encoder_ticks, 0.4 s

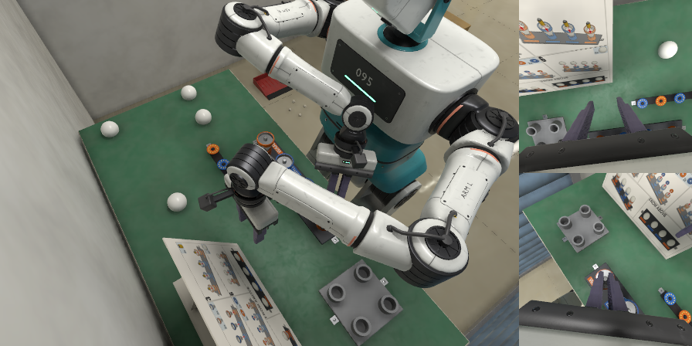R joints 107 -5 -100 119 -104 67 -97, 284 135 123, 26 28 -92, 72 -70 -1, 11. L joints 95 22 -89 87 -86 93 -116, 490 80 148, 0 0 -100, 0 -100 0, 54. Torso joints 360. Base. Camera 639 329 848, -30 -44 -85, -84 54 1
3264,1992,912,3397,870,2816,946,11,3123,2303,1039,3035,1070,3111,733,54,360,0,0,2048

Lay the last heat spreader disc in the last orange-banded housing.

3245,1976,875,3400,818,2806,976,0,3124,2303,1039,3034,1070,3111,733,54,360,0,0,2048
